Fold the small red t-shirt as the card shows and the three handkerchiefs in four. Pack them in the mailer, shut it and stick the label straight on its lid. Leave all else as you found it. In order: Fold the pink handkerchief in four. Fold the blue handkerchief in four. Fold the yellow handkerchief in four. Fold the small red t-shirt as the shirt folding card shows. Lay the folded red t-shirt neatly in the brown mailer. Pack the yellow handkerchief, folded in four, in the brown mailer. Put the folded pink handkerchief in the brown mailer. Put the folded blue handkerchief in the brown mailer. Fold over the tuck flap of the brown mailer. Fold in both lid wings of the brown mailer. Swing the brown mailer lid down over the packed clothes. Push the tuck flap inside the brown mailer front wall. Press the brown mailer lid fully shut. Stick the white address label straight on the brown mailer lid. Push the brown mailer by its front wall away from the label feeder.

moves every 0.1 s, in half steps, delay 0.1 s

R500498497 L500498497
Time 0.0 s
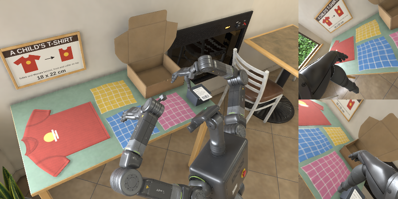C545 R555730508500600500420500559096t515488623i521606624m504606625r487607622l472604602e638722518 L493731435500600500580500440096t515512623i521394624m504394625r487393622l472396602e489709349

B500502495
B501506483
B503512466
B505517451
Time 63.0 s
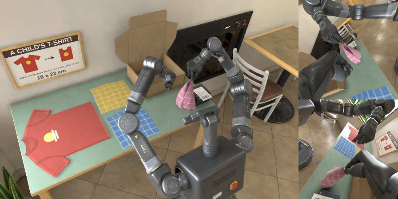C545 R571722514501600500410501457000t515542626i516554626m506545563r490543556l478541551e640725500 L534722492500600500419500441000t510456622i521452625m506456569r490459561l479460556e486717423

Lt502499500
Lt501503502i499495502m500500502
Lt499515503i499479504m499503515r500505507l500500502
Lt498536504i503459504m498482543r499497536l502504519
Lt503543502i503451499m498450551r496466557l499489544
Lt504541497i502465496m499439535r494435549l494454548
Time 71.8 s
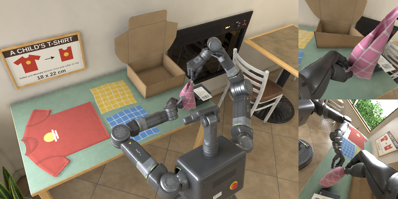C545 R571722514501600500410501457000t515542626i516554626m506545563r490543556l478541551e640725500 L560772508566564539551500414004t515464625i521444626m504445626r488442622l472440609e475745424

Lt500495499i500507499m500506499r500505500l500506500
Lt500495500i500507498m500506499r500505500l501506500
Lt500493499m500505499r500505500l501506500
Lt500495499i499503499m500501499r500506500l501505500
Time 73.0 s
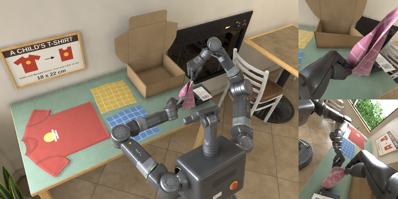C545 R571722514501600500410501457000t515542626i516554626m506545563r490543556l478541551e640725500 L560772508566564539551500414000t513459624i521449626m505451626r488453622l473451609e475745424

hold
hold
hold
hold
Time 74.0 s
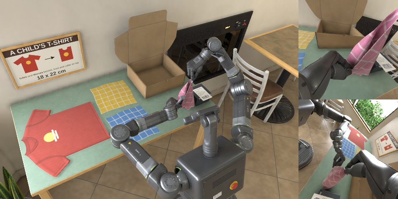C545 R571722514501600500410501457000t515542626i516554626m506545563r490543556l478541551e640725500 L558771506564566538551499414000t513459624i521449626m505451626r488453622l473451609e474743422

R500496497 L477482483495500510500e495466485
L477480483494500511500
R499496496 L474478483494500511500
L473474481494500511500
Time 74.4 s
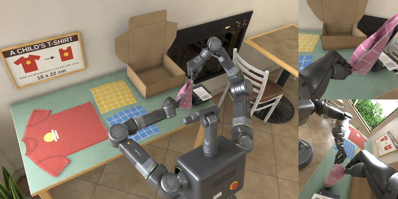C545 R572722514501600500410501457000t515542626i516554626m506545563r490543556l478541551e640725500 L553767503559573535551500414000t513458624i521449626m505451626r488453622l473451609e472736418

L472472480492500512500
R500496497 L473472481491500514500
L471468482492502515500
R499496498 L470466481492502515500
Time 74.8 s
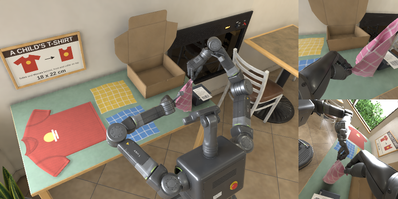C545 R572722514501600500410501457000t515542626i516554626m506545563r490543556l478541551e640725500 L546762499552580530551499414000t513458624i521449626m505451626r488453622l473451609e471729414

R497494497 L472464480490500516500
L473462481490500516500e507462486
L474460483490500516500e508462485
R500496497 L474458483490500516500
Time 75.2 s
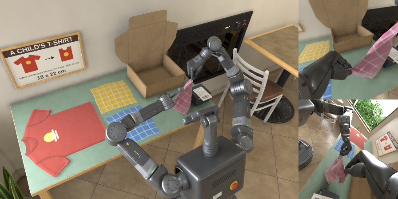C545 R571721514501600500410501457000t515542626i516554626m506545563r490543556l478541551e640724500 L540755496542587525551500414000t513458624i521449626m505451626r488453622l473451609e472721411

R500498497500502500500 L477460486490500516500
R499494496 L478456487490500516500
L480454486490500516500
R500494497 L483452486490500516500
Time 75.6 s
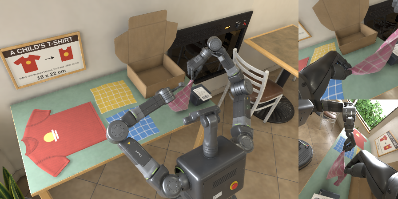C545 R571721514501600500410500457000t515541626i516554626m506545563r490543556l478541551e640724500 L535747493531593518551499414000t513458624i521449626m505451626r488453622l473451609e474715409

L484454488490500516500
L485454489492500515500
R499496496 L488454489492500515500
L491456492492500515500e528470502
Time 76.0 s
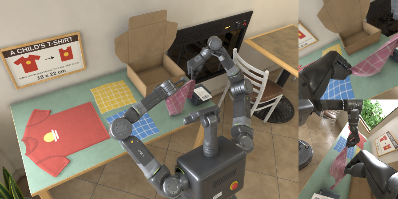C545 R571720515501600500410500457000t515542626i516554626m506545563r490543556l478541551e639724500 L531737490520597511551499414000t513458624i521449626m505451626r488453622l473451609e479709409

L492458494493500514500e531468502
R500496497 L493460495492500512500
L496460495494500511500
R500496497 L498462494494500511500
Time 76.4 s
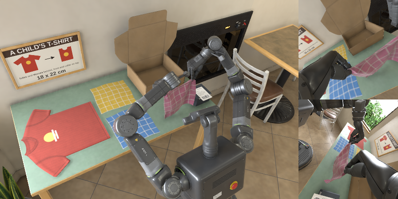C545 R571720514501600500410500457000t515542626i516554626m506545563r490543556l478541551e639724500 L529729489511599505551499414000t513458624i521449626m505451626r488453622l473451609e485703409

L496466495494500511500
L497468497495500510500
R499496498 L497472497497500508500
L499476496497500508500
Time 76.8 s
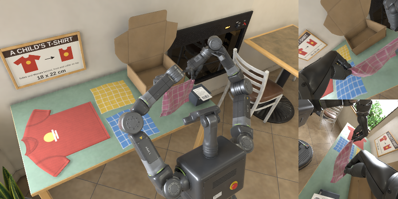C545 R572720514501600500410500457000t515542626i516554626m506545563r490543556l478541551e639724500 L529722489504600501551499414000t513458624i521449626m505451626r488453622l473451609e490699410

R499496496 L499484496
hold
hold
R500498497
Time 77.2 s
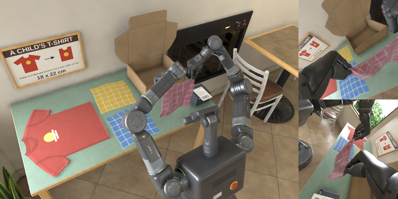C545 R571720514501600500410500457000t515542626i516554626m506545563r490543556l478541551e639724500 L528720489501600500551499414000t513458624i521449626m505451626r488453622l473451609e492698411

hold
hold
hold
hold
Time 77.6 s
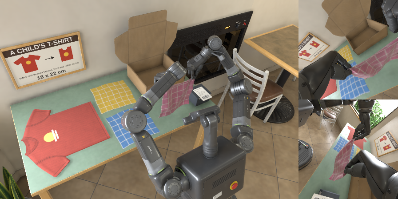C545 R571720514500600500410500457000t515542626i516554626m506545563r490543556l478541551e639724500 L528720489501600500551499414000t513458624i521449626m505451626r488453622l473451609e492698411

hold
hold
hold
hold
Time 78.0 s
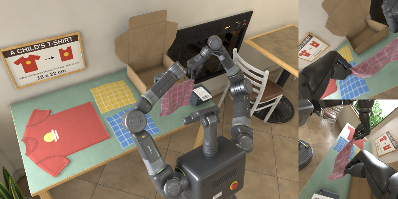C545 R571720514500600500410500457000t515542626i516554626m506545563r490543556l478541551e639724500 L528720489501600500551499414000t513458624i521449626m505451626r488453622l473451609e492698411

R500506497 L500506497
R500516497 L500516500
R499522498 L500522500
R497522500e508512503 L500522500
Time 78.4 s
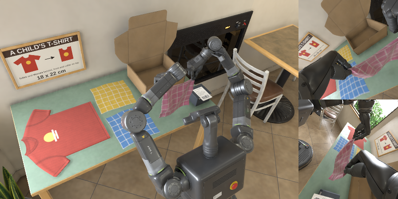C545 R571722514501600500410500457000t515542626i516554626m506545563r490543556l478541551e640726500 L528722489501600500551499414000t513458624i521449626m505451626r488453622l473451609e491700411

R497522500e514514501 L500522500
R497524500 L500524503
R497524503 L498524504
R494522508 L494522508
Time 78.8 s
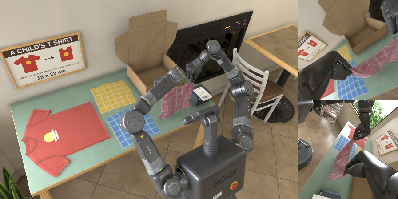C545 R571728515501600500410500457000t515542626i516554626m506545563r490543556l478541551e642729501 L529728490501600500551499414000t513458624i521449626m505451626r488453622l473451609e489702412

R489518515 L489520515
R483516520 L484518522
R480518526 L481518524
R480520528 L481518527e502512511
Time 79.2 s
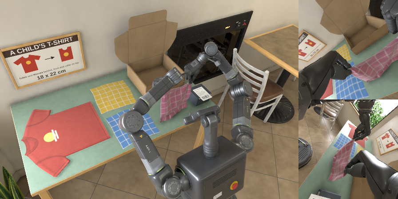C545 R568732519501600500410500457000t515542626i516554626m506545563r490543556l478541551e640731502 L526732494501600500551499414000t513458624i521449626m505451626r488453622l473451609e488705414

R481520527e481506503 L481522527
R484520524 L483522526
R486520523 L483522523
R484524522 L484522522
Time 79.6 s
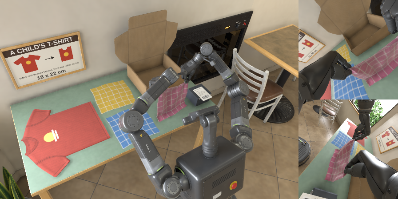C545 R565737526500600500410500457000t515542626i516554626m506545563r490543556l478541551e636732503 L522738501501600499551499414000t513458624i521449626m505451626r488453622l473451609e488708417

R484526522 L483526523
R486526523 L483526523
R484526522 L484526522
R484524522 L486524520
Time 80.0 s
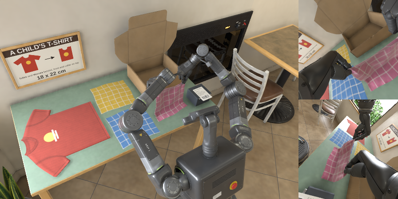C545 R561744531501600499410500457000t515542626i516554626m506545563r490543556l478541551e632734504 L519744506501600500551499414000t513458624i521449626m505451626r488453622l473451609e488712420

R486522520 L487524519
R486524517 L487524519
R488524516 L486524517e502512511
R489522515 L488524516
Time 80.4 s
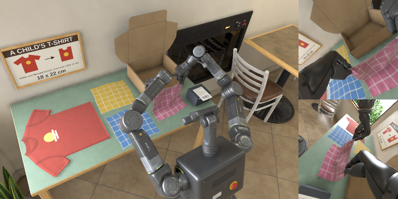C545 R558749536501600500410500457000t515542626i516554626m506545563r490543556l478541551e628736504 L516749511501600499551499414000t513458624i521449626m505451626r488453622l473451609e488715422

R491520514 L491520514
R491522514 L489520512
R492518512 L489518512
R492516509 L492518509
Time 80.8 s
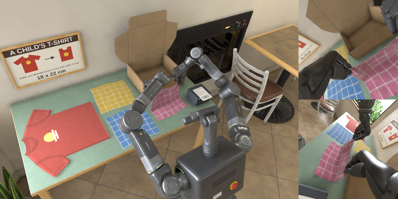C545 R556754540500600500410500457000t515542626i516554626m506545563r490543556l478541551e625738504 L514754515501600500551499414000t513458624i521449626m505451626r488453622l473451609e488717424

R492514507 L494516508
R494512505 L494512505
R497506503 L496506501
L499500498
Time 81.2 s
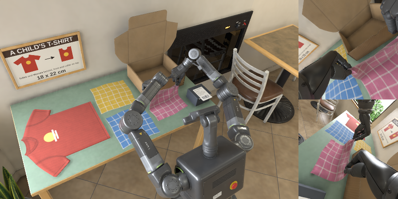C545 R555758542501600500410500457000t515542626i516554626m506545563r490543556l478541551e624739505 L513758517501600500551499414000t513458624i521449626m505451626r488453622l473451609e488719425

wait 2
R500498497
hold
R504500489504498502500 L504500489504500502500
R510502481507498505500 L511502480507500505500
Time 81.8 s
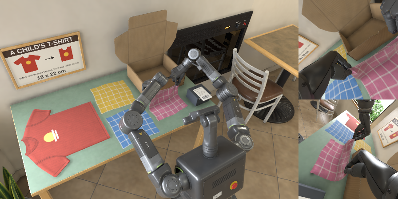C545 R555758542500600500410500457000t515542626i516554626m506545563r490543556l478541551e625739505 L513758517501600500551500414000t513458624i521449626m505451626r488453622l473451609e487719425

R514504477508500506500 L515502471508500506500
R516508473508500506500e551514501 L518504469510500505500
R516510470511500506500 L518508466510500505500
R516512470511500506500 L518512466511500506500e488490484
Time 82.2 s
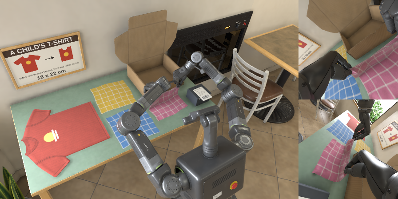C545 R558760538496600507410499457000t515542626i516554626m506545563r490543556l478541551e637743505 L516760512497600507551508414000t513458624i521449626m505451626r488453622l473451609e484718421

R516516470511500506500 L519514464511498506500
R518520469512500508500 L519516464512498508500
R518526469512500508500 L519522464512500508500
R518528471512500508500 L519528464511500506500
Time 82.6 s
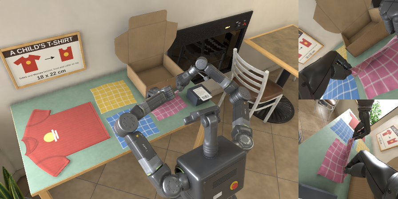C545 R561764532491598516410499457000t515542626i516554626m506545563r490543556l478541551e649747503 L520763505491598516550518416000t513458624i521449626m505451626r488453622l473451609e482716418

R518532471512500508500 L518532466511500506500
R516532473511498506500 L519534467511500506500e500500500
R515532474511498506500 L518534469511500506500e504502505
R512532477508500506500 L513532473510500505500
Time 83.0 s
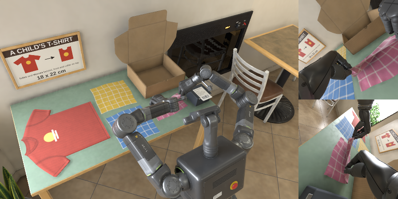C545 R565771527486596524410498456000t515542626i516554626m506545563r490543556l478541551e659752500 L524770499486596524549528417000t513458624i521449626m505451626r488453622l473451609e481716418

R510530481507500505500 L512530477507500505500
R508530482505500503500 L512530477507500505500
R508528485505500503500 L510530481507500505500
R507526486505500503500 L507528483505500503500
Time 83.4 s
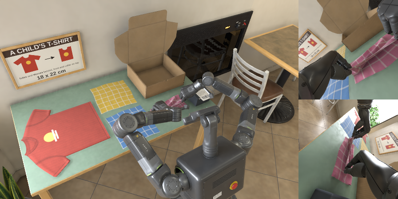C545 R567778523482594529410497456000t515542626i516554626m506545563r490543556l478541551e665756497 L527777494483594530548534419000t513458624i521449626m505451626r488453622l473451609e482719420

R505522488505500503500 L507524486504500502500
R505518490504500502500t503525490 L505520488504500502500
R502510493
L500502494
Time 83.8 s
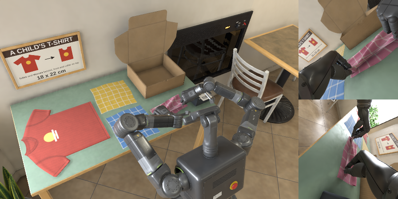C545 R568783521481593532410497456000t515542626i516554626m506545563r490543556l478541551e668757496 L528783492481593533547538420000t513458624i521449626m505451626r488453622l473451609e482721422

L500498497
hold
Lt506472487
Rt502516494i503483493m500500502r500499502l500499501 Lt505481491i499511495m499503497r500496500l499496500
Rt501500498i500501499m500500506r500498506l501499505 Lt503499498i500497499m499489502r499486501l498486501
Rt501489499i499512500m500501508r500497506l501497506 Lt502512500i500488500m499485500r500485500l499484500
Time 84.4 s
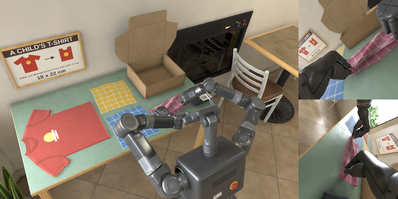C545 R568783521481593532410497456000t514541626i516554626m506544564r490542557l478541551e668757496 L528783492481593532547538420000t513458624i521449626m504450625r487451622l472449609e482721422

Rt501487499i499514500m500499505r500499507l500499506 Lt503514501i499489499m500485500r501490499l500489500
Rt500488499i499510499m500500502 Lt502514502i500488500m500492499r501493499l501494499
Rt500495499i500502499m500500502r500501503l500500503 Lt500505500i500494500m500498499r500496500l501497499
Rt500499500m500500502 Lt500501500i500498501
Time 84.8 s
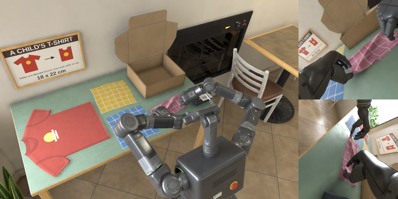C545 R568783521481593532410497456011t515529624i515566625m506544571r490540565l478539558e668757496 L528783492481593532547538420021t515472625i521436625m504434626r488436621l472434609e482721422

Ll500499500
Rm500500501 Li500501500
Rm500500501
hold
Rm500499501
R500494497t500498500i500502500 Lt500501500i500499500m500499500r500499500l500499500
R502478496495500497500e491486505 L499490496497500500500
R503462495488502492500t500497500i500503500 L499482493496500498500t500502500i500497500m500497500r500498500l500497500
